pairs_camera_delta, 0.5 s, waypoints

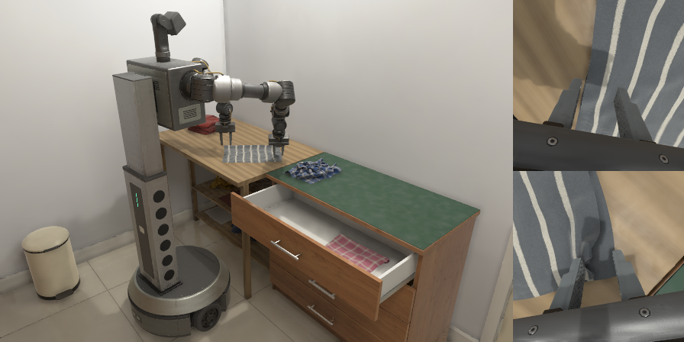R 123 -101 2266, 2 74 67, 100 -1 -1, 34. L -176 -163 2345, 2 90 43, 100 -1 -1, 40. Base. Camera 1670, -2 -91 -41

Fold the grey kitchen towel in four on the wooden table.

R: position x=+6 y=+13 z=+6 rotation rx=+0.1 ry=+0.0 rz=+0.0 | L: position x=+0 y=-28 z=+92 rotation rx=-0.9 ry=+0.8 rz=-1.7 grip=+3 | base forward=+0 left=+0 turn_left=+0.0
